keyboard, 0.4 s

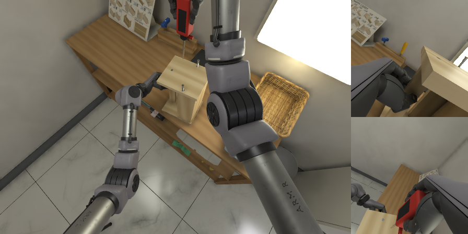R 21 283 442, -8 99 -9, -71 0 71, 35, tips 5 21 123, 22 68 125, 5 73 126, -13 76 122, -35 82 110. L -19 598 439, 91 41 3, 2 1 -100, 10, tips 15 -35 124, 21 -59 125, 5 -61 126, -12 -65 122, -30 -55 110. Base. Head 0 66. Camera 1553, 0 91 41, 100 0 0

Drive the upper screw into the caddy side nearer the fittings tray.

R> d41 r1 w5 i1 e20 x15 L> x10
